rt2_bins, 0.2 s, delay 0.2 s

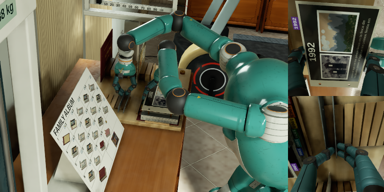R 511 -327 46, 0 0 -100, 96 -29 0, 6, tips 0 -12 145, 12 11 146, -12 11 147. L 356 -235 67, -2 -4 -100, -96 28 1, 126, tips 0 83 141, 12 -81 142, -12 -81 142. Base. Camera 691 1389 1104, -13 -84 -53, -99 12 5

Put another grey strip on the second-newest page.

0 128 128 128 128 128 128 255 128 130 128 128 127 128 128 127 128 128 128 125 128 128 128 0 128 128 128 128 128 128 128 128 128 128 128 128
